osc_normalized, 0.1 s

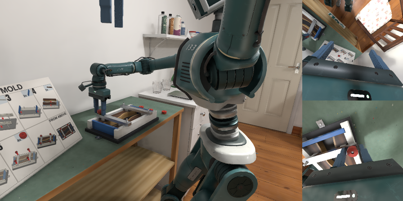R 504 -183 922, 0 -1 -100, 82 -57 0, 42. L 332 252 1308, 0 0 -100, 0 100 0, 110. Base. Camera 223 721 1262, 3 -96 -28, -100 -4 4

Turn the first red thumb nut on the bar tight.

[0.000, 0.000, 0.000, 0.001, -0.003, 0.343, 0.24, 0.000, 0.000, 0.000, 0.000, 0.000, 0.000, -1.00, 0.000, 0.000, 0.000]
